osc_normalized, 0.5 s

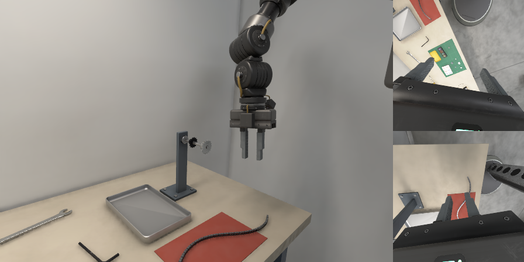R 155 -497 163, -4 12 -99, -76 64 11, 30. L 450 -83 446, 0 0 -100, 0 100 0, 110. Camera 365 65 362, -10 -97 -23, -100 9 3

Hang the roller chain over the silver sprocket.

[-0.197, 0.277, -0.445, -0.155, -0.069, 0.296, 0.46, 0.000, 0.000, 0.000, 0.000, 0.000, 0.000, -1.00]
